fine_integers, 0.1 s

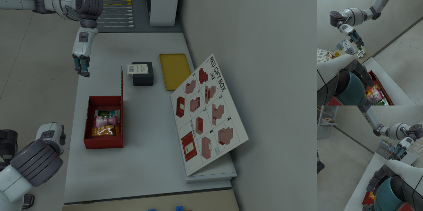R 537 -290 233, -1 14 -99, -4 99 14, 32, tips 21 32 153, 30 84 154, 6 84 154. L 610 74 262, -2 0 -100, 16 99 0, 31, tips 22 -32 153, 30 -83 154, 6 -85 154. Base. Camera 768 -699 953, 14 62 -77, 99 -13 8
53703,-28982,23321,608,-31220,-2201,3210,2097,3173,15299,2968,8434,15445,578,8412,15416,61041,7354,26195,-2492,-31163,16,3106,2153,-3233,15260,2985,-8296,15422,589,-8463,15400,0,0,0

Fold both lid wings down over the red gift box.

57290,-25974,24730,1019,-31283,-1611,3210,2105,3146,15302,2964,8384,15453,580,8416,15413,65476,7623,27306,-3798,-31111,-81,3265,2137,-3112,15277,2983,-8444,15444,584,-8462,15423,15,2,1
